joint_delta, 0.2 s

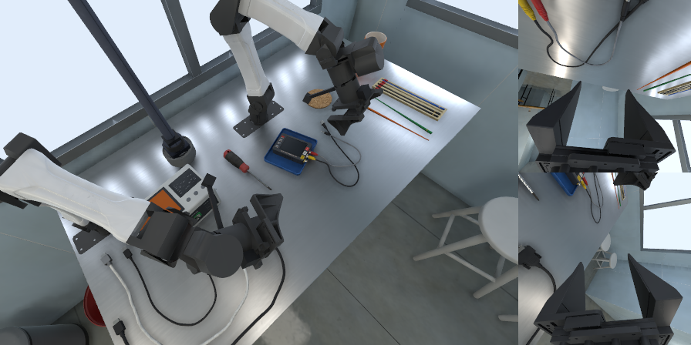R joints 29 17 97 13 49 63, 406 54 185, 20 86 -46, 10 45 89, 75. L joints -26 -16 126 34 83 -14, 339 422 103, 57 13 -81, -18 98 4, 75. Camera 559 -64 676, -42 28 -87, 65 76 -7

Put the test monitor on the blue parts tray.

L494441513518493503500
